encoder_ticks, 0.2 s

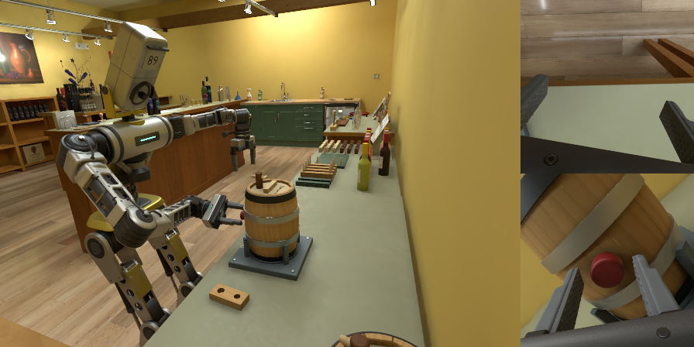R joints 54 15 -106 106 -39 -101 -48, 457 -5 129, 100 -1 0, -1 -86 -50, 50. L joints 95 79 -88 127 95 -95 33, 330 311 202, 0 0 -100, 26 97 0, 110. Torso joints 423. Base. Camera 856 -791 554, -36 88 -31, 93 37 -5
2665,2218,841,3251,1607,901,1504,50,3125,2951,1052,3497,3128,966,2428,110,423,0,0,2048

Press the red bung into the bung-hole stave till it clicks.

2662,2217,838,3257,1603,894,1501,50,3125,2951,1052,3497,3128,966,2428,110,423,0,0,2048
